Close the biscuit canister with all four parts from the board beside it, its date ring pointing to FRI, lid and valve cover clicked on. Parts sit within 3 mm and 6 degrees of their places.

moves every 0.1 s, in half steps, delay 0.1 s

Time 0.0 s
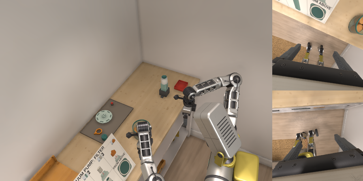C544 R549816508500600500537500593110e617765532 L481817452500600500537500593110e492778382

hold
B496500495
B486500483
B472501467
L508496501 B459502451
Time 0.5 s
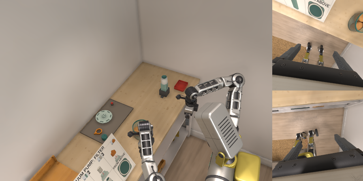C544 R555816508500600500541500591110e622765531 L485818454500600500540500592110e493778383

R507498498 B449503440
L504498501 B444503433
R503500499 B442503431
R502500501 B445503434
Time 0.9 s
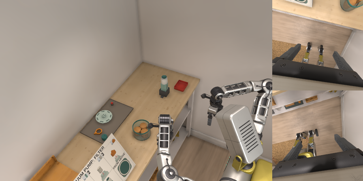C544 R593816503500600500557500582110e659765515 L515817463500600500556500583110e507778391

B451503442
B461502453
R494500500 L494502500 B473501467
B487501483
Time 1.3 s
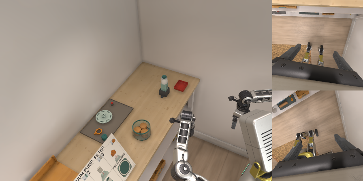C544 R626816492500600500569500572110e695765491 L541817466500600500569500572110e524778397

hold
L494502500
R497500501 L498502499
hold
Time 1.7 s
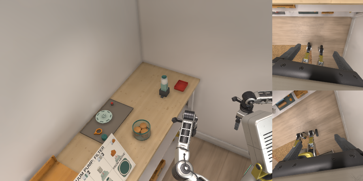C544 R627816491500600500570500571110e700765487 L542817466500600500570500571110e526778397

hold
hold
hold
B503500498
B509500492
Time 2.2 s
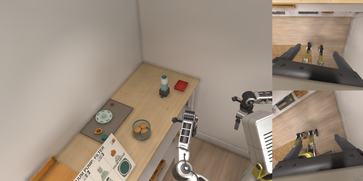C544 R628816491500600500570500571110e700765487 L543817466500600500570500571110e526778397

B517500484
B524499476
B532499469
B539499462
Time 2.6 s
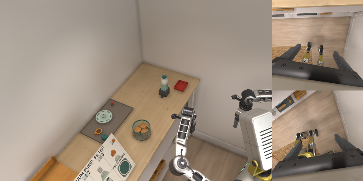C544 R628816496500600500573500568110e699765489 L542817474500600500573500568110e521778407

R499500502 B546498455
B552498450
L501500503 B557497445
L501500503 B561497440
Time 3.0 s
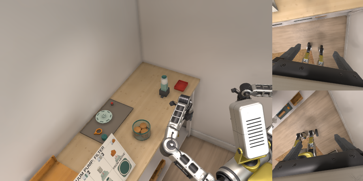C544 R629816512500600500583500556110e699765495 L541817503500600500583500556110e509778445

R502502501 B565496436
B568496434
B570495432
B571495431
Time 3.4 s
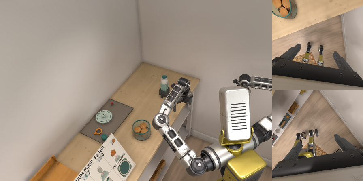C544 R633816529500600500591500541110e699765500 L545817536500600500591500541110e505778478

L502500501 B571495430
B571496431
B569496433
B567496435
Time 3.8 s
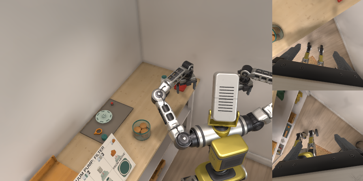C544 R643816550500600500598500521110e701765507 L558817575500600500598500522110e506778527

B563496438
B559497442
B555497447
B549498452
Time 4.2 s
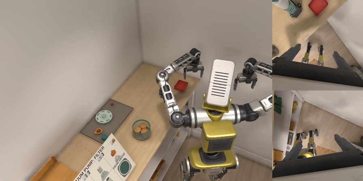C544 R655816566500600500600500503110e704765513 L576817606500600500600500503110e516778569

B543498458
L499500497 B536499465
R498498499 B529499472
B521500479
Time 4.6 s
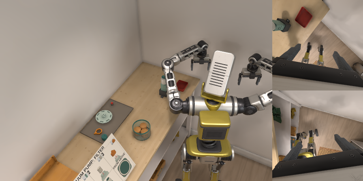C544 R665816576500600500599500490110e706765517 L592817626500600500599500490110e527778597

B513500487
L499498497 B506500494
hold
L498498499
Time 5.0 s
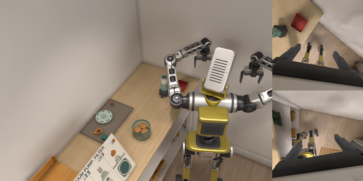C544 R668816579500600500599500485110e707765519 L597818632500600500599500486110e532778606

hold
hold
hold
L485502493500494500462
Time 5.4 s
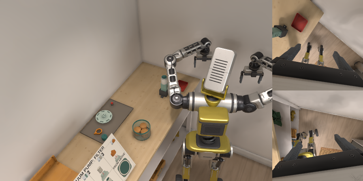C544 R668816579500600500599500485110e707765519 L597817632500600500599500486110e532778606

L467506485500488500500
L443510475500478500500
L423514466500468500500
L408516459500462500500
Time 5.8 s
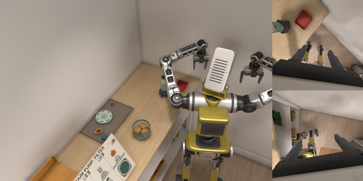C544 R668816579500600500599500485110e707765519 L586819627500600500600500501072e519779604

L401516455500462500500
L399518454498460499500
L399518454497460501500e401512450
L399518454497460501500e406514441
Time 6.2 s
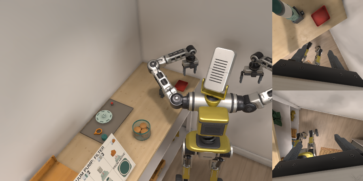C544 R668816579500600500599500485110e707765519 L564823617500600500595499530072e497782596

L399518454499460502500
L397518453499460502500
L397518453498460499500
L399518454498460499500
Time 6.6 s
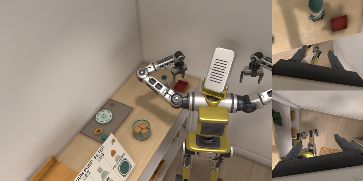C544 R668816579500600500599500485110e707765519 L545827609500600501584499554072e482786585

L399518454499460502500
L399518456499460502500
L399516456499460502500
L399516456499460502500
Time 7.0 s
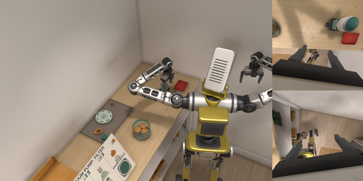C544 R668816579500600500599500485110e707765519 L521831598500600500561499579072e465800559

L399518454500460500500
L399518454498460499500
L399518456497460501500e496540391
L397518455499460502500e507520389
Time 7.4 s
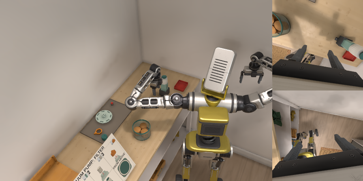C544 R668816579500600500599500485110e707765519 L502834589501600500538499592072e461810541

L397518455499460502500e514502387
L399518454499460502500e521486391
L399518456499460502500e526470401
L399516456499460502500e529458413
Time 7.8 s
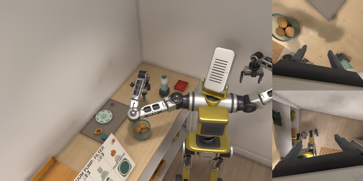C544 R668816579500600500599500485110e707765519 L480839579501600500509500600072e464812517

L399516454500460500500e533448425
L399518454502460501500e533444439
L399516456501460503500e526458460
L399516456499460502500e516482478
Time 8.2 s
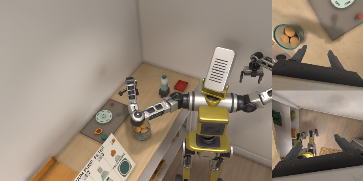C544 R668816579500600500599500485110e707764519 L458842569501600500479500598072e471801500

L399518456500460500500e508498488
L399520454500460500500e501504498
L401520455499460502500e497506503
L403526457499458502500
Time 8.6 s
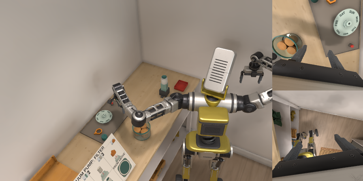C544 R668816579500600500599500485110e707765519 L436846559501600500451500587072e473799497

L402532459500456500500
L406540460500454500500
L409548462499454502500
L413558463499452502500e478524541
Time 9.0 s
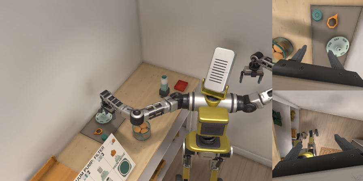C544 R668816579500600500599500485110e707765519 L415853550500600500425500566072e470800501

L418566467500450500500e474534553
L429570472500452500500
L442566479499458502500
L458550486499468502500
